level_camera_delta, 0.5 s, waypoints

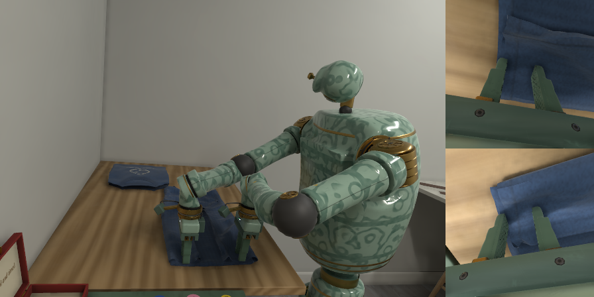R -52 499 908, 1 100 0, -19 0 98, 33. L 109 497 950, -8 100 -2, -19 0 98, 34. Base. Camera 1319, 2 19 98, 99 -11 0

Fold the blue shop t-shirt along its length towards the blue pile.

R500504500501501500500 L500505500500501499500 B500500500
